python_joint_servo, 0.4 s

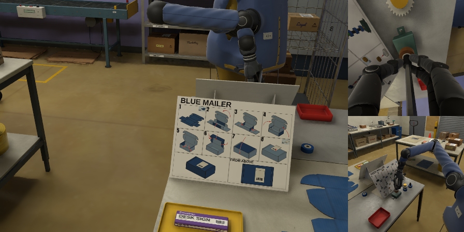R joints 29 102 -21 132 -71 12 17, 515 -518 874, 25 18 -95, -42 90 5, 11, tips 0 -17 176, 15 17 178, -15 16 177. Torso joints 500. Base. Camera 1492 -1712 1529, -72 52 -47, 57 82 2
arm.servo_j([0.501, 1.786, -0.364, 2.310, -1.231, 0.207, 0.293])
arm.gripper.move(0.011)
arm.move_thumb(0.000, -0.017, 0.176)
arm.move_index(0.015, 0.017, 0.178)
arm.move_middle(-0.015, 0.016, 0.177)
torso.move(0.500)
base.move(0.000, 0.000, 0.000)

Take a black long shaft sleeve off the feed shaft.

arm.servo_j([0.489, 1.792, -0.324, 2.309, -1.246, 0.229, 0.300])
arm.gripper.move(0.000)
arm.move_thumb(0.000, -0.010, 0.174)
arm.move_index(0.015, 0.010, 0.175)
arm.move_middle(-0.015, 0.012, 0.176)
